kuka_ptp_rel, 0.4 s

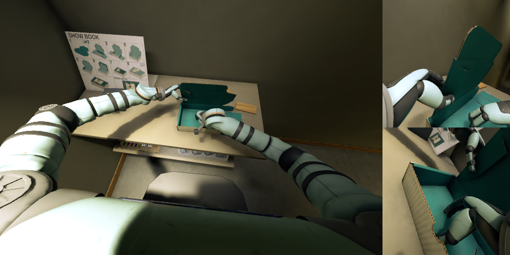R joints 41 23 -57 98 39 -79 67, 453 0 14, 0 1 -100, 90 44 0, 48, tips 11 8 104, 17 70 105, 4 68 105. L joints 52 49 -67 82 -31 22 142, 534 74 115, -17 -82 -54, -94 30 -18, 3, tips 13 -31 103, 18 -47 104, 3 -47 104. Torso joints 273. Base. Head 6 56. Camera 108 8 602, 47 5 -88, 10 -100 -1

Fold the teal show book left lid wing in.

R: PTP_REL {A1 0.02, A2 -0.02, A3 0.00, A4 -0.06, A5 0.01, A6 0.02, A7 -0.02}
R: GRIP(47.4)
L: PTP_REL {A1 -0.37, A2 0.28, A3 0.29, A4 0.00, A5 0.01, A6 0.44, A7 -0.43}
L: GRIP(6.2)
L: SET_thumb({thumb_x -1.1, thumb_y 14.1, thumb_z 5.3})
L: SET_index({index_x -0.2, index_y -13.9, index_z 5.4})
L: SET_middle({middle_x -0.4, middle_y -5.4, middle_z 1.5})
